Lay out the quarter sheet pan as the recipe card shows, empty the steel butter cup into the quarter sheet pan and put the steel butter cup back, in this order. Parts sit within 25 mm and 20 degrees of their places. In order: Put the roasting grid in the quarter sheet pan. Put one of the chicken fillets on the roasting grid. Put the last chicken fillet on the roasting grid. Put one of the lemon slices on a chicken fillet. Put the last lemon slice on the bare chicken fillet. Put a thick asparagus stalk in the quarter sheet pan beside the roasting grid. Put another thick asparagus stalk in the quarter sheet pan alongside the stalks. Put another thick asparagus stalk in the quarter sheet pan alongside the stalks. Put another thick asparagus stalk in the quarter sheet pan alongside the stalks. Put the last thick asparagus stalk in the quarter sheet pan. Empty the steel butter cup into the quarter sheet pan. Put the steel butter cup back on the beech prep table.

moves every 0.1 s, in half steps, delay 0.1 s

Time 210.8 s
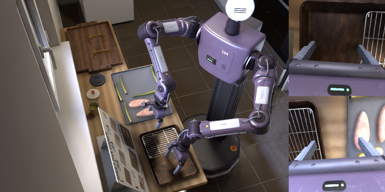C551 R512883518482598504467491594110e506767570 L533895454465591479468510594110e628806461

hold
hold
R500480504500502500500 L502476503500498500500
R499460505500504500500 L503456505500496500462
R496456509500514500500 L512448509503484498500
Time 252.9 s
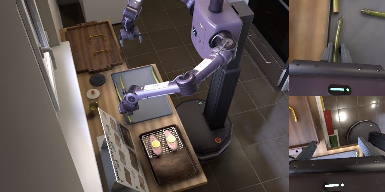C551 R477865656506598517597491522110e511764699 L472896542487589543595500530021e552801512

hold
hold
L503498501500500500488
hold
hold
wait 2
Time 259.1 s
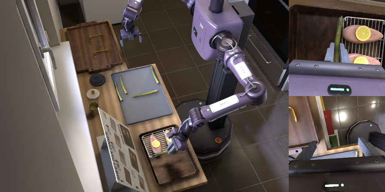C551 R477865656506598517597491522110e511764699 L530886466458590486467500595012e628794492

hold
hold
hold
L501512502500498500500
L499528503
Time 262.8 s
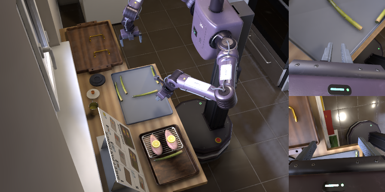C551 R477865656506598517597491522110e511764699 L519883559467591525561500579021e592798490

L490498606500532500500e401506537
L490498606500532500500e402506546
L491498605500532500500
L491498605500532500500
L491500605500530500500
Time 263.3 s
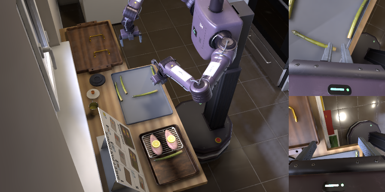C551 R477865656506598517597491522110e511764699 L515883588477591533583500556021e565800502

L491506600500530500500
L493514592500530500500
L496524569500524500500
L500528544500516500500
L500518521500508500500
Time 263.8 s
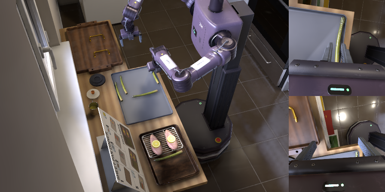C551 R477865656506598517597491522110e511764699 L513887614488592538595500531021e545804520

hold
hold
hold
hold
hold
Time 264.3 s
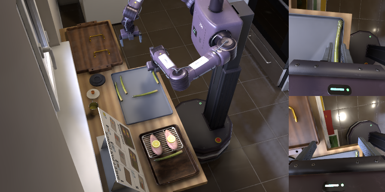C551 R477865656506598517597491522110e511764699 L513889617489592538596500528021e544805523

L502500496
L504500495
hold
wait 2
L503512501
L504526502
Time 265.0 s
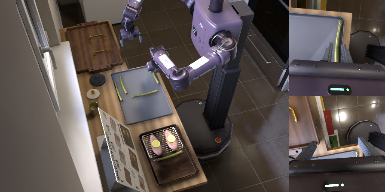C551 R477865656506598517597491522110e511764699 L513889616489592538596500528021e544805523

L503526501
L500520500
L496510498
L493502495
L488498495
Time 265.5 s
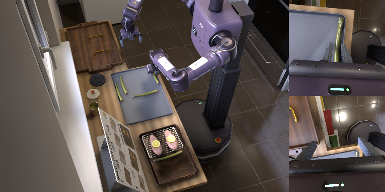C551 R477865656506598517597491522110e511764699 L513895617489592538596500528022e544808524

L491500496
L498502497
L504506500
L507510500
L504514500
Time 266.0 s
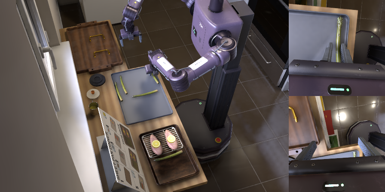C551 R477865656506598517597491522110e511764699 L511896616489592538596500528022e544808524

L502508499
hold
hold
L504498500501500502487
hold
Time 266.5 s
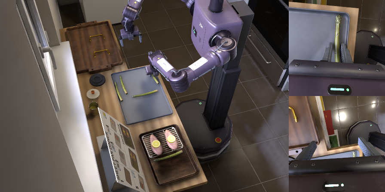C551 R477865656506598517597491522110e511764699 L511898616489592538596500528021e544809524

hold
hold
L502500499
hold
L502500499500500500496
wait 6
L501478497
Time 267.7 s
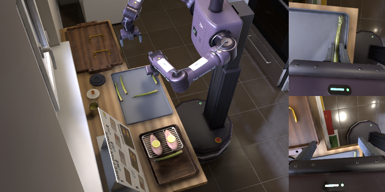C551 R477865656506598517597491522110e511764699 L511898616489592538596500528012e544809524

L502454492500496500500
L504436472500486500500e512462472
L511434447500476500500
L513454419500470500500
L515480399500470500500
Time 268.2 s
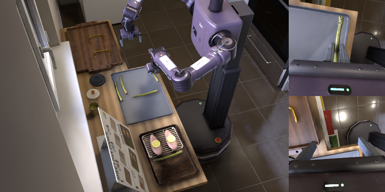C551 R477865656506598517597491522110e511764699 L511886610485592537593500538012e548802517

L516494391500470500500
L516500391499468498500
L516502391499468498500
L517500393500470500500
L517500390500470500500
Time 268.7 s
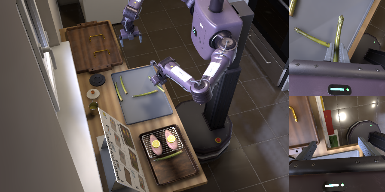C551 R477865656506598517597491522110e511764699 L515883584476592531579500561012e570800498

L517500390498468501500
L517500390498468501500e590484475
L516498391500468500500
L516498391500468500500
L517500390499470498500
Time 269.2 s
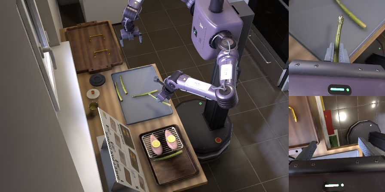C551 R477865656506598517597491522110e511764699 L519883550466592522554500584012e598797489

L517500393499470498500
L516498391500468500500
L516498391498468501500
L517498390498468501500
L518498392500468500500
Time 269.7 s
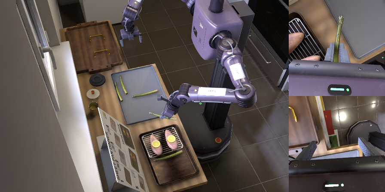C551 R477865656506598517597491522110e511764699 L523883519462592511527500596012e618795490

L518498392500468500500
L517500390498468501500
L517498393498470501500
L518498392499470498500
L519498394499468498500
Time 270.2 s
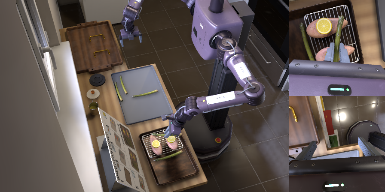C551 R477865656506598517597491522110e511764699 L528883488460592499497500600012e626794492

L517502398498470501500
L516504408498472501500
L513512430500478500500
L509516456500484500500
L506510478
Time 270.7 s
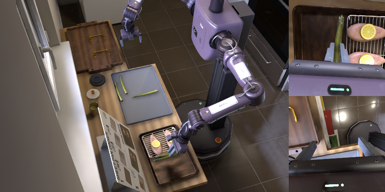C551 R477865656506598517597491522110e511764699 L532885462462592489471500596012e625794491

hold
L502498503
hold
hold
hold
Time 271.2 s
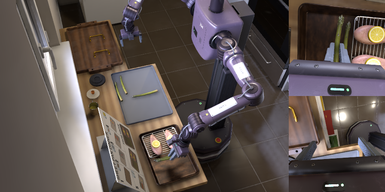C551 R477865656506598517597491522110e511764699 L533887459463592487467500595012e624794491

L500498504
L500496507
hold
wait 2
L500512500500496500500
L500528500
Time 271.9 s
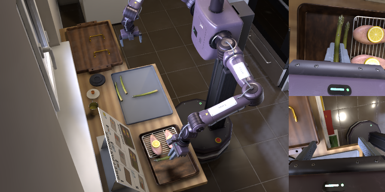C551 R477865656506598517597491522110e511764699 L532887459463592487467500595012e624794491

L499538503498498501500
L501538502
L504530502
L502520503500500500510
L501508502500500500505
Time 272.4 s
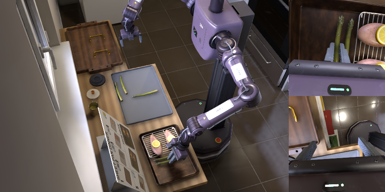C551 R477865656506598517597491522110e511764699 L532896459463592486465500594012e621796491

L501500502
hold
L502498503
hold
hold
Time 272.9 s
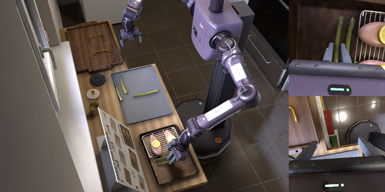C551 R477865656506598517597491522110e511764699 L532898459463592486465500594017e620796490

hold
L502476503
L500450507500500500505
L493434527
L486434555
L477454580
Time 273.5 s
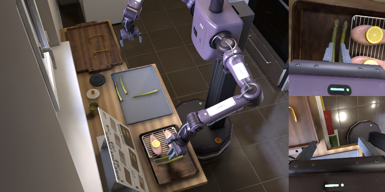C551 R477865656506598517597491522110e511764699 L531887463463592486465500594017e623795491

L471480598500502500500
L469494606
L469500606500502500500
L470500608
L470498608500502500500
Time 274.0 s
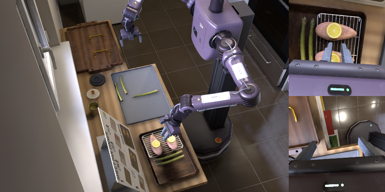C551 R477865656506598517597491522110e511764699 L523883490463592486467500594022e621795490

L470496608
L470498608500502500500e424510496
L469498606
L469498606500502500500
L472500607
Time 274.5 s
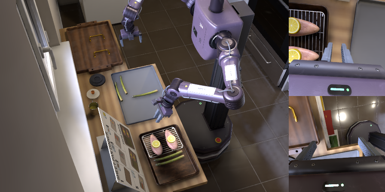C551 R477865656506598517597491522110e511764699 L515883516462592487468500595022e603798489

L471498605500502500500
L469498606e389512532
L469498606
L471498605500502500500
L472500607e394506564
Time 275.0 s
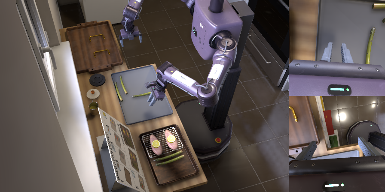C551 R477865656506598517597491522110e511764699 L505883549462592488469500595022e575802496

L473506604e393480574
L474512594500502500500e407474575
L481522571
L489528548
L497520523
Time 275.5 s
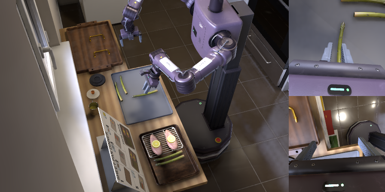C551 R477865656506598517597491522110e511764699 L498886572462592488471501596022e550801514

hold
hold
hold
hold
hold
L503500498
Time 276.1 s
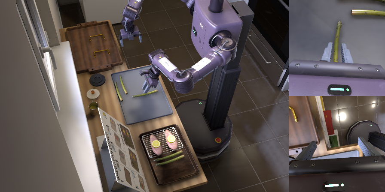C551 R477865656506598517597491522110e511764699 L498889575462592488471500596022e548802517

hold
hold
hold
L504510500
L506522499
L506528499
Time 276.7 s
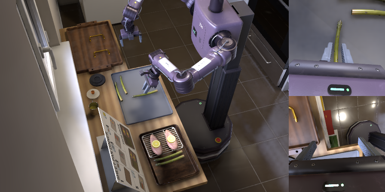C551 R477865656506598517597491522110e511764699 L498890574462592488471500596022e548803517

L503528498
L503524501
L503518501
hold
hold
